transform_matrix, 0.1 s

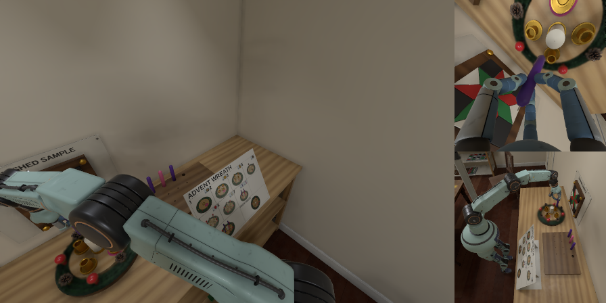R 685 299 220, 33 -7 -94, -28 94 -17, 16, tips 0 -15 146, 14 8 146, -15 9 146. Base. Camera 30 149 782, 56 -57 -60, -71 -70 0
matrix: -0.902 -0.281 0.327 0.685 -0.320 0.945 -0.072 0.299 -0.288 -0.170 -0.942 0.220; gripper: 0.016; thumb: 0.000 -0.015 0.146; index: 0.014 0.008 0.146; middle: -0.015 0.009 0.146
base: 0.000 0.000 0.000

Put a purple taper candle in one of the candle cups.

matrix: -0.898 -0.288 0.333 0.681 -0.326 0.943 -0.063 0.329 -0.296 -0.165 -0.941 0.206; gripper: 0.001; thumb: 0.000 -0.007 0.142; index: 0.005 0.003 0.141; middle: -0.006 0.003 0.141
